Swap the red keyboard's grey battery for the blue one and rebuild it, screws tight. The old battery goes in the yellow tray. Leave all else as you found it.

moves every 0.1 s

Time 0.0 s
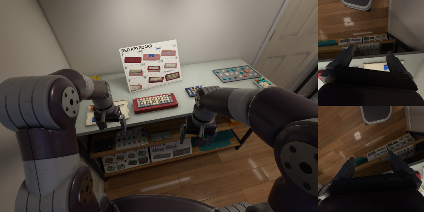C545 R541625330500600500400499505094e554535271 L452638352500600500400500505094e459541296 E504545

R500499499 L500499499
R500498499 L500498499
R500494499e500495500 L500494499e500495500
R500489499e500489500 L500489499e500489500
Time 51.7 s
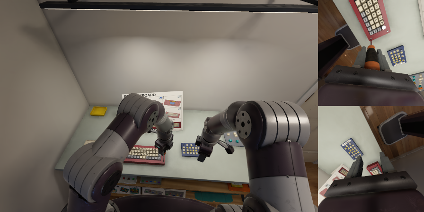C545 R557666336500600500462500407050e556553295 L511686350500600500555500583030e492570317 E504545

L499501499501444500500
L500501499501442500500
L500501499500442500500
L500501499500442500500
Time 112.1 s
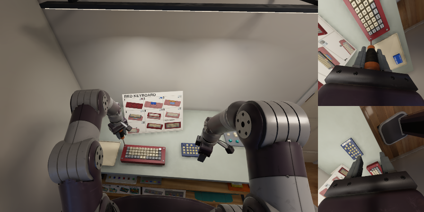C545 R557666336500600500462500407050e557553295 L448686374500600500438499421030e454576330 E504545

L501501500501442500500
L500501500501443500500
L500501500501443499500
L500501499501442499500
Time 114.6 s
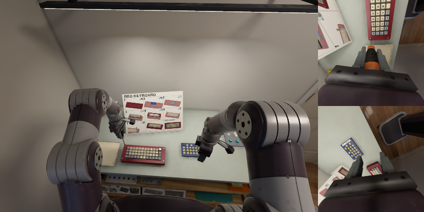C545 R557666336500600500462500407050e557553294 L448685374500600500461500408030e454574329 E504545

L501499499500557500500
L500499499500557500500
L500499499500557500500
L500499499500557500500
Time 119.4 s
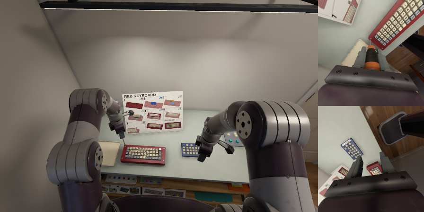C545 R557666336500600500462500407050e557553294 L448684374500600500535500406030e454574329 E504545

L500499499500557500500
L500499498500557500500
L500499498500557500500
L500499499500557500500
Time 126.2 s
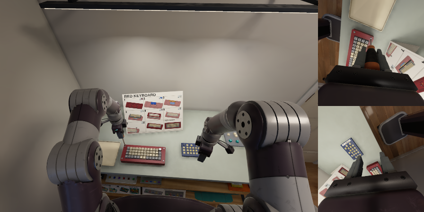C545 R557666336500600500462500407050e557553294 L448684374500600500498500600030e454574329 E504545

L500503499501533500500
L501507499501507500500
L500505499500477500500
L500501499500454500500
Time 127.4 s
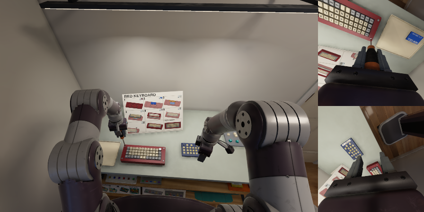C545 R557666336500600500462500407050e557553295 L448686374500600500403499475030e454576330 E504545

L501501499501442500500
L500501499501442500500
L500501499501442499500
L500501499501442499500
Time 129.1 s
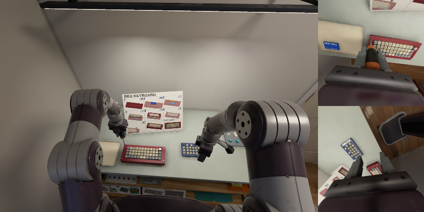C545 R557666336500600500462500407050e557553295 L448686374500600500600500491030e454575330 E504545

L500493499500503500500
L500493499500523500500
L500496499500545500500
L500498499500555500500
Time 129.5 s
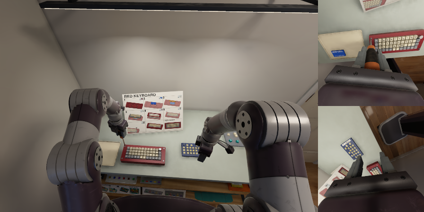C545 R557666336500600500462500407050e557553294 L448684374499600500590500457030e454574329 E504545

L500499499500557499500
L500499499500557499500
L500499499500557500500
L500499499500557500500
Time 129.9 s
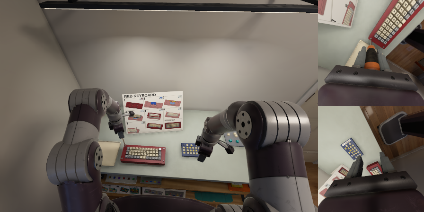C545 R557666336500600500462500407050e557553294 L448684374500600500525500403030e454574329 E504545

L501499499500557500500
L501499499500557500500
L500499498500557500500
L500499499500557500500
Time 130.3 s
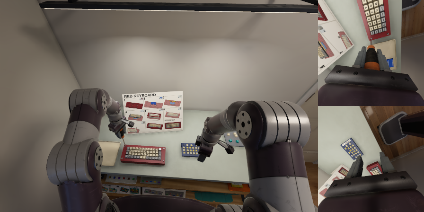C545 R557666336500600500462500407050e557553294 L448684374500600500442500419030e454574329 E504545

L500499499500557500500
L500499499500557500500
L500499499500557500500
L500498499500557500500
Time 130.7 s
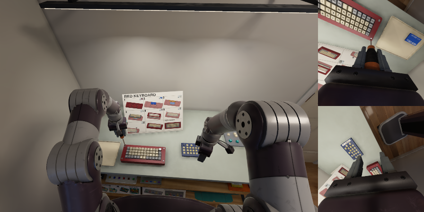C545 R557666336500600500462500407050e557553294 L448684374500600500400500492030e454574329 E504545

L501498499500557500500
L501499498500557500500
L500499498500557500500
L500499499501557500500
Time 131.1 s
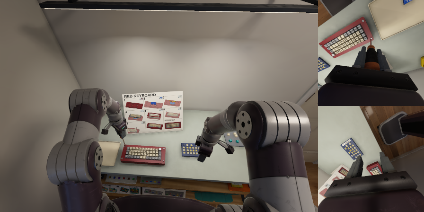C545 R557666336500600500462500407050e557553294 L448684374500600500430500572030e454574329 E504545

L500499499501557500500
L500499499500557500500
L500499499500553500500
L500503499500533500500
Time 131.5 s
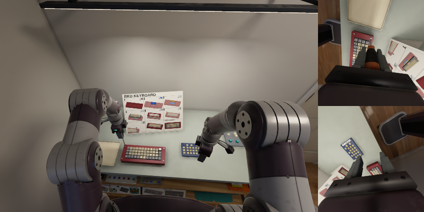C545 R557666336500600500462500407050e557553294 L448684374500600500507500600030e454574329 E504545

L500507499500507500500
L501505499501477500500
L501501499501455500500
L500501499500445500500
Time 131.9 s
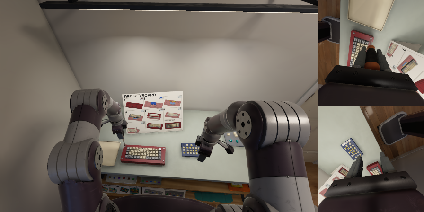C545 R557666336500600500462500407050e557553295 L448686374500600500482500598030e454575330 E504545

L500501500500443500500
L500501499500443500500
L500501499500443500500
L500501499501443499500
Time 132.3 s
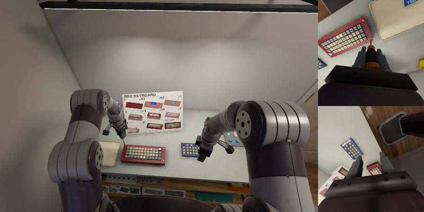C545 R557666336500600500462500407050e557553295 L448686374499600500414500551030e454575330 E504545

L500501499501443499500
L500501499500443500500
L500501499500443500500
L500501499500443500500
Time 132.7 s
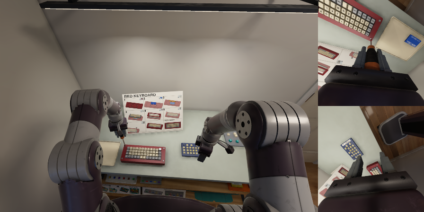C545 R557666336500600500462500407050e557553295 L448686374500600500405499468030e454575330 E504545

L500501498501443500500
L500501498501442500500
L500501499500442500500
L500501499500443499500
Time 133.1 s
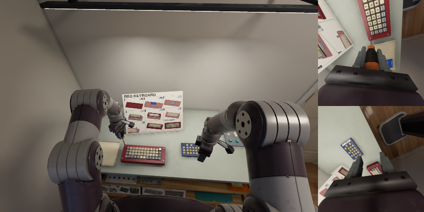C545 R557666336500600500462500407050e557553295 L448686374499600500463499407030e454575330 E504545

L500501499501443500500
L501501499501443500500
L501501499500443500500
L500501499500443500500
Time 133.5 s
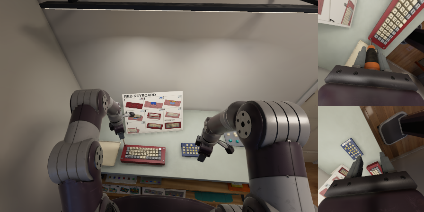C545 R557666336500600500462500407050e557553295 L448686374500600500546500411030e454575330 E504545

L500501499501443500500
L500501499501443500500
L500501499501447500500
L500501499500466500500
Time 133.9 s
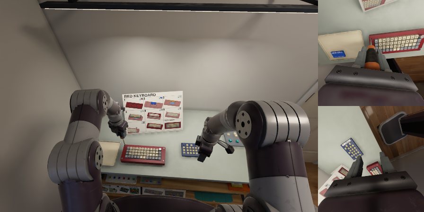C545 R557666336500600500462500407050e557553295 L448686374500600500597500474030e454575330 E504545

hold
hold
hold
L500500499501498500500
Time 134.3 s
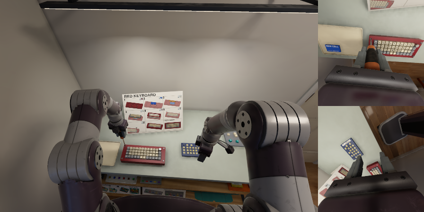C545 R557666336500600500462500407050e557553295 L448686374500600500599500484030e454575330 E504545

L500499499
L500498499500498500500
L500497499500497500500
L500496499500497500500
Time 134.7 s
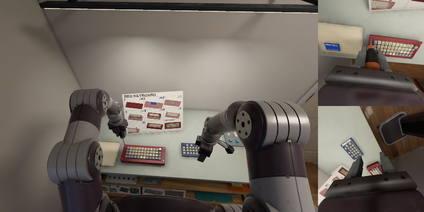C545 R557666336500600500462500407050e557553294 L448685374500600500599500488030e454575329 E504545

L501496498500498500500
L501497498500498500500
L500497499500497500500
L500492499
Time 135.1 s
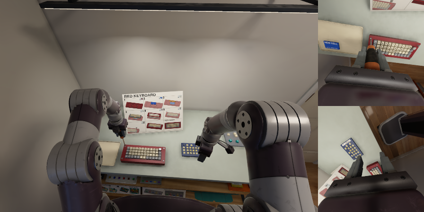C545 R557666336500600500462500407050e557553294 L448684374500600500600500492030e454574329 E504545

L500487499501498500500
L500486499
L500487499
L501492499
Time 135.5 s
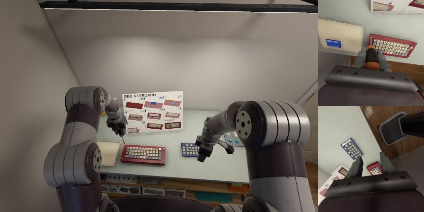C545 R557666336500600500462500407050e557553295 L448679374500600501600500493030e454571327 E504545

hold
L500499499
hold
L500498498500501500500
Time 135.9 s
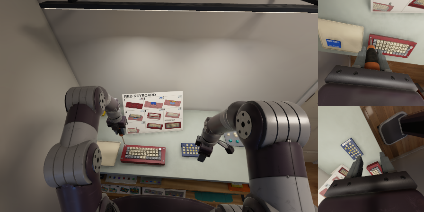C545 R557666336500600500462500407050e557553294 L448679374500600500600500493030e454570327 E504545

L500495498500507500500
L500492497500516500500
L500494495500528500500
L500498493500539500500
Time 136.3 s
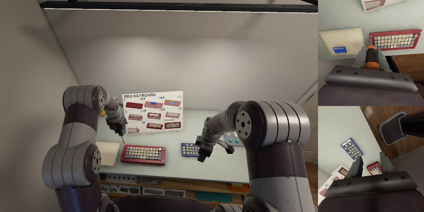C545 R557666336500600500462500407050e557553295 L448677372500600500592500461030e454569326 E504545

L500500492500546500500
L500500492500550500500
L499500492500553500500
L499500491500554500500
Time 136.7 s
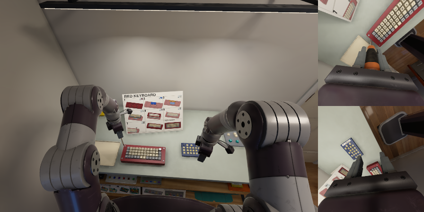C545 R557666336500600500462500407050e557553295 L448677369500600500538500408030e454567324 E504545

L500500491500554500500
L500500491500553500500
L499500491500553500500
L499499492500554500500
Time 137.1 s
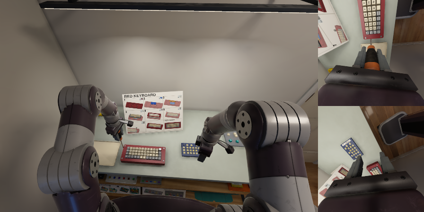C545 R557666336500600500462500407050e557553295 L447678366500600501459501409030e454566323 E504545

L500500492500554501500
L500500491500553501500
L500500491500553500500
L499500491499554500500
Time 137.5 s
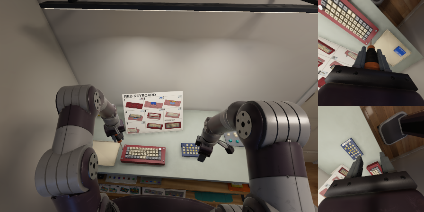C545 R557666336500600500462500407050e557553295 L447678362500600500405500468030e454565321 E504545

L499500491499554500500
L500500492500553500500
L500500492500553500500
L500499491500554500500
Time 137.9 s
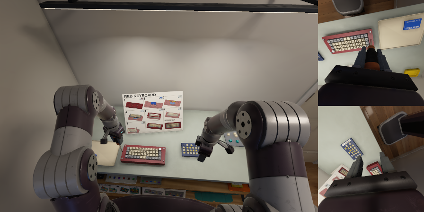C545 R557666336500600500462500407050e557553295 L447679359500600500412500548030e454564320 E504545

L499499491500554500500
L499500491500553500500
L500500492500553500500
L500500492500553500500
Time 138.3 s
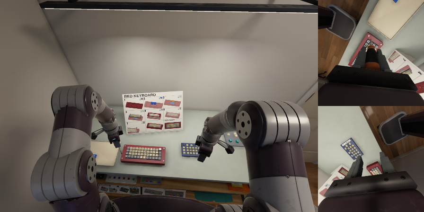C545 R557666336500600500462500407050e557553295 L447679356500600500475500597030e454563319 E504545

L500500492500548500500
L500500493501542500500
L500499494501533500500
L500499495500524500500
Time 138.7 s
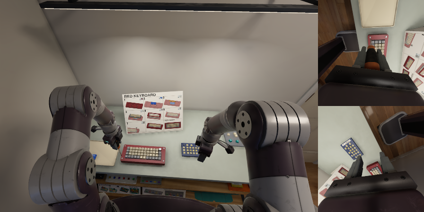C545 R557666336500600500462500407050e557553295 L447679353500600500532500595030e453563318 E504545

L500499497500514500500
L500499498500506500500
L500499499500503500500
hold
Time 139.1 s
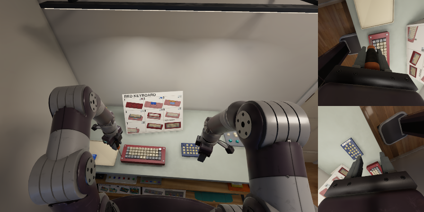C545 R557666336500600500462500407050e557553295 L447680353500600500542500591030e453563318 E504545

hold
hold
L500505499500501500500
L500511498
L500512498500501500500
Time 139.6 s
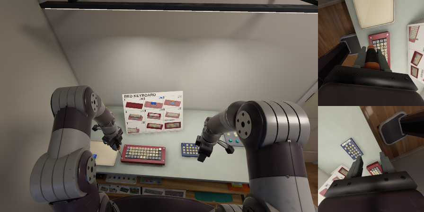C545 R557666336500600500462500407050e557553295 L447682353500600500543500590030e453564319 E504545

L501511499500502500500
L501510499
L500508499501496500500
L500504499501476500500
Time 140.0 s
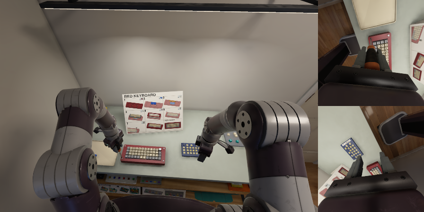C545 R557666336500600500462500407050e557553295 L447687353500600500542500591030e453568321 E504545

L500503499500455500500
L500502500500446500500
L500501499500444500500
L500501499500444500500
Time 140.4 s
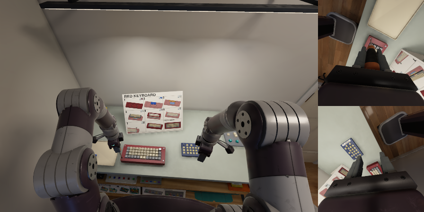C545 R557666336500600500462500407050e557553295 L447687353500600500469500595030e453568322 E504545

L500501499500444500500
L500501499501444500500
L500501499501443500500
L500501499500444500500
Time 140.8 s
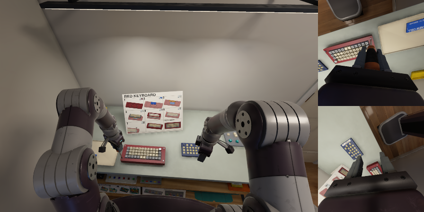C545 R557666337500600500462500407050e557553295 L447687353499600500408500538030e453568322 E504545

L500501499500444499500
L500501499501444500500
L500501499501444500500
L500501499501443500500
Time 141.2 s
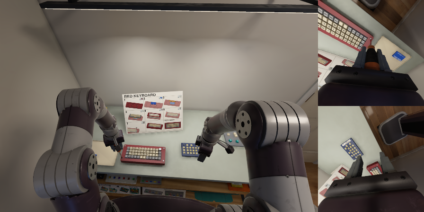C545 R557666336500600500462500407050e557553295 L447687353499600500410499456030e453568322 E504545

L500501499501443500500
L500501499501444500500
L500501500501444499500
L500501500501444499500
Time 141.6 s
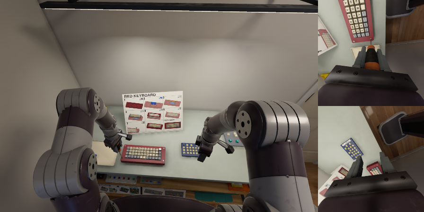C545 R557666336500600500462500407050e557553295 L447687353500600500475500403030e453568322 E504545

L500501499501444500500
L500501499501443500500
L500502499501443500500
L500501500500444500500
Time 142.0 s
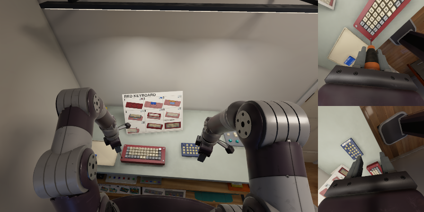C545 R557666336500600500462500407050e557553295 L447687353500600500556500417030e452568322 E504545

L500501500500444500500
L500501499501444500500
L500502499501447500500
L500502499501467500500
